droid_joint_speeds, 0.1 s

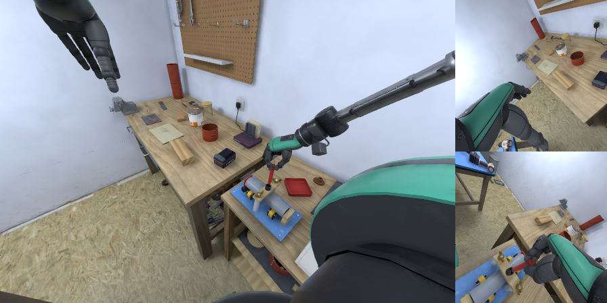R joints 2 138 -40 126 15 21 81, 333 -382 247, 2 0 -100, 82 57 2, 4, tips 15 37 124, 24 55 125, 6 58 125, -10 43 56, -22 41 51. L joints 101 12 -57 82 58 -110 57, 497 -7 544, 0 0 -100, -100 0 0, 96, tips 15 12 123, 21 -106 124, 4 -106 125, -13 -107 122, -28 -104 102. Torso joints 403. Base. Head -30 38. Camera 79 -44 625, 68 -39 -62, -50 -87 0

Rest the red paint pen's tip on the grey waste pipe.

[0.00, -0.03, -0.02, 0.00, -0.01, -0.03, -0.02, 1.00, 0.000, 0.000, 0.000, 0.000, 0.000, 0.000, 0.000, 0.000, 0.000, 0.000, 0.000, 0.000, 0.000, 0.000, 0.000, 0.00, 0.00, 0.00, 0.01, 0.00, -0.01, 0.01, 0.00, 0.000, 0.000, 0.000, 0.000, 0.000, 0.000, 0.000, 0.000, 0.000, 0.000, 0.000, 0.000, 0.000, 0.000, 0.000, 0.000, 0.000, 0.000, 0.00, 0.00, 0.00]
